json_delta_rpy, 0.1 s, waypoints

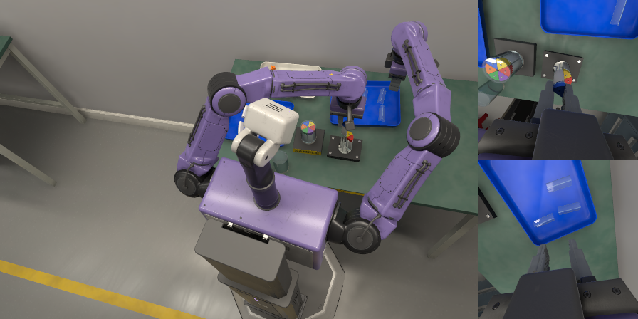R 609 -224 152, 0 0 -100, 100 -2 0, 34. L 410 -113 162, 1 1 -100, 12 -99 -1, 18. Base. Camera -252 -227 1257, 35 31 -88, 37 -91 -17

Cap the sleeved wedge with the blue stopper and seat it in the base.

{"right": {"position": {"x": -0.4, "y": 0.3, "z": -1.1}, "rotation": {"roll": -0.8, "pitch": 0.1, "yaw": 0.0}}, "left": {"position": {"x": 0.0, "y": 0.0, "z": -45.0}, "rotation": {"roll": 0.0, "pitch": 0.5, "yaw": 0.1}, "grip": 0.09}, "base": {"forward": 0.0, "left": 0.0, "turn_left": -0.1}}
